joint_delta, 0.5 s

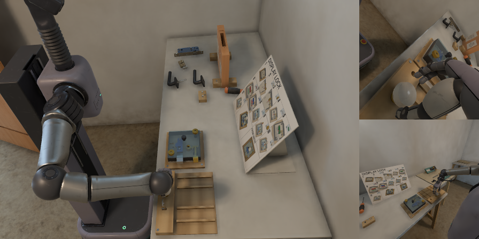R joints 108 85 53 102 127 65 91, 378 -288 876, -1 0 -100, -1 100 0, 55, tips 13 5 105, 20 74 105, 6 73 106, -8 34 56. Torso joints 780. Base. Camera 525 -853 1778, -8 71 -70, 100 2 -9

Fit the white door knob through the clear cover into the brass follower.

R481486486487511474477498t500501500i500498500m500498500r500500500
